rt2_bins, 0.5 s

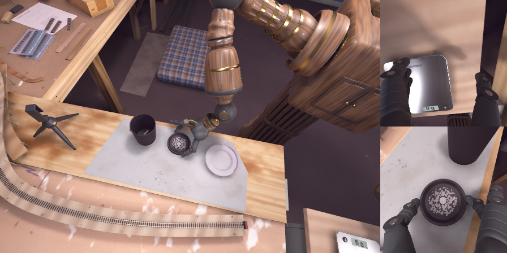R 491 -502 20, 44 -47 -77, -74 -67 -1, 92, tips 0 -58 145, 23 93 137, 0 52 147, -23 93 137. L 699 238 25, 0 0 -100, 0 -100 0, 126, tips 0 76 145, 23 -74 147, 0 -74 147, -23 -74 147. Camera 768 -404 696, -47 -12 -88, -44 89 11

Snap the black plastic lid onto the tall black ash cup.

0 128 128 138 128 128 128 101 128 130 128 128 124 130 128 127 128 128 125 130 128 127 128 128 128 128 0 128 128 128 128 128 128 128 128 128 128 128 128
